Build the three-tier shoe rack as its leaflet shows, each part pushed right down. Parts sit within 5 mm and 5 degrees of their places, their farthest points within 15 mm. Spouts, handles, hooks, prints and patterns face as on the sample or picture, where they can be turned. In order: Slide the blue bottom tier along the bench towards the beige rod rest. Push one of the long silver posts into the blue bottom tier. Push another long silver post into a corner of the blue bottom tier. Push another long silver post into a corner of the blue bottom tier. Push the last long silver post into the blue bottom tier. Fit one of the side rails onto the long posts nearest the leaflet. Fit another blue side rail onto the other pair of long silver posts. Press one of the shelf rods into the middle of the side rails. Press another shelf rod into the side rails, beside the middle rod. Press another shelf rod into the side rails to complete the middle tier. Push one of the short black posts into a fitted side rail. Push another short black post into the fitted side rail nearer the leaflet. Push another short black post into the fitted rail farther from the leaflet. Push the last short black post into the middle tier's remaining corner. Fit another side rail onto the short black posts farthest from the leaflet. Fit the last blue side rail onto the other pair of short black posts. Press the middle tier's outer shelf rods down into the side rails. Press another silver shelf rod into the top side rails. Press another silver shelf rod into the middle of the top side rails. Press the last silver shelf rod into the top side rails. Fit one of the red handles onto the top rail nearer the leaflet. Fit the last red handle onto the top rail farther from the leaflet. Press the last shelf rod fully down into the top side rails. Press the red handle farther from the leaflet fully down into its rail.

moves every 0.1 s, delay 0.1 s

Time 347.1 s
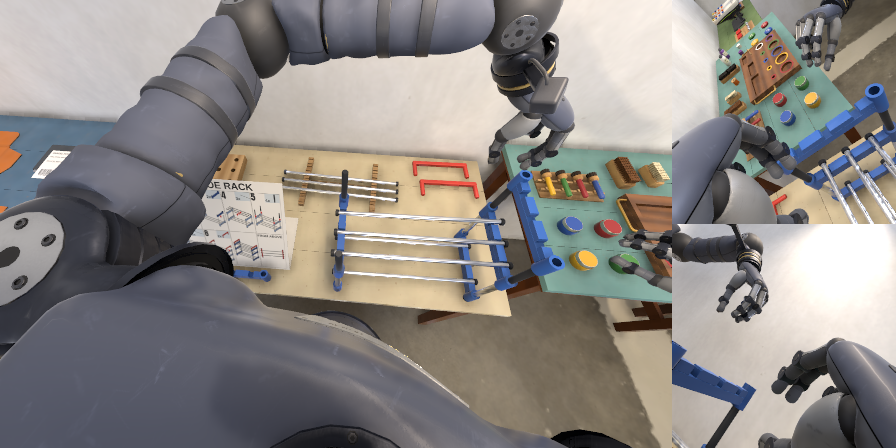C564 R637605286448550569470413540036t515521624i524572626m506572625r490540566l479540560e623587187 L578580320502600498400502510036t515479624i524428625m506428625r490460566l479461560e476543341 E525563

R500480501e500480501 L500480500e499479500
R500484500e499482502 L500485500e499482500
R500492500e499488502 L500492500e499489500
R499498500
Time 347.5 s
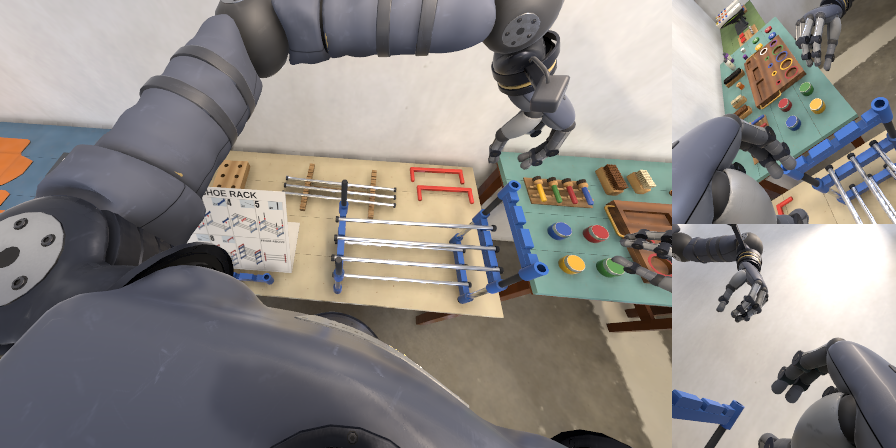C564 R637605286448550569470414540036t515521624i524572626m506572625r490540566l479540560e623587187 L578580320502600498400502510036t515479624i524428625m506428625r490460566l479461560e476544341 E525563

hold
hold
L500499500
L499500499
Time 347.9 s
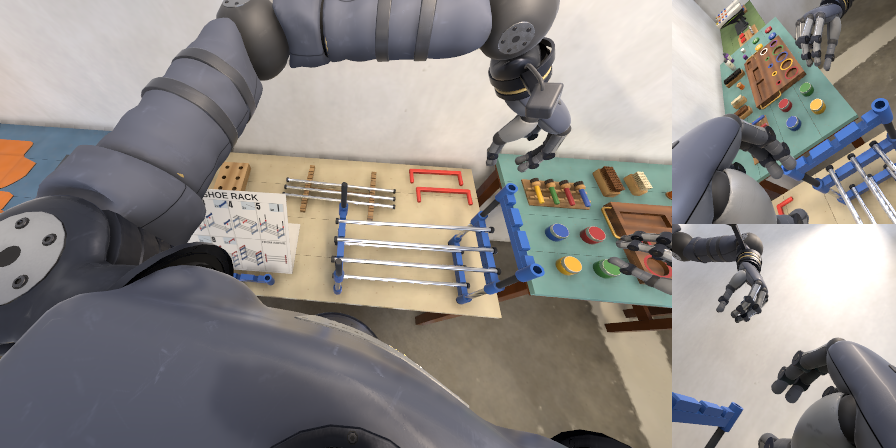C564 R637607286448550569470413540036t515521624i524572626m506572625r490540566l479540560e622588188 L578581320502600498400502510036t515479624i524428625m506428625r490460566l479461560e476544341 E525563

L487508498501504500500
L472518497501508500500
L459526495501512501500
L451531494501514501500
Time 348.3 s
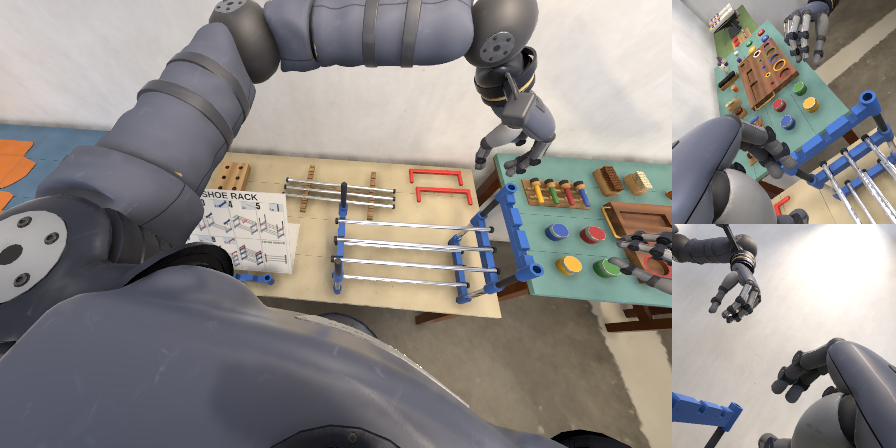C564 R637607286448550569470413540036t515521624i524572626m506572625r490540566l479540560e622588188 L572585319502600499401502515036t515479624i524428625m506428625r490460566l479461560e470547342 E525563

L448534493501515501500e454518503
L447535493501515502500
L448534493502515502500
L448534492502516502500
